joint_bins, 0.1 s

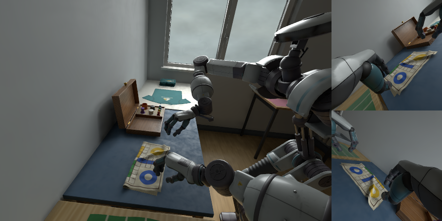R joints 117 46 -120 136 -4 -65 102, 611 -19 895, 43 19 -89, 81 36 46, 25, tips 21 35 153, 30 81 154, 6 81 155. L joints 64 82 -60 128 15 -21 61, 627 279 889, 40 -21 -89, -78 43 -45, 25, tips 21 -35 153, 30 -81 154, 6 -81 155. Torso joints 427. Base. Camera 626 728 1401, 4 -90 -44, -99 -8 7

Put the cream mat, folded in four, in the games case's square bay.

134 128 127 126 138 138 122 93 128 125 128 128 131 128 128 131 128 130 126 132 125 167 125 90 92 128 131 128 128 125 128 128 125 128 129 128 128 128
